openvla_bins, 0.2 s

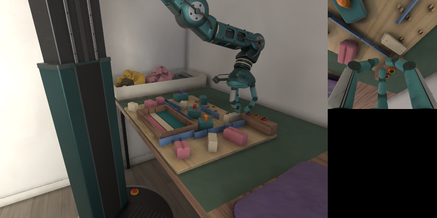R 304 -3 728, 16 92 35, 82 -32 47, 18, tips 0 -18 153, 15 9 152, -15 9 152. Base. Camera 374, -2 -93 -37

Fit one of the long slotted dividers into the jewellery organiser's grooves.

119 134 125 137 191 158 32 128 128 128 128 128 128 128 128 128 128 128 128
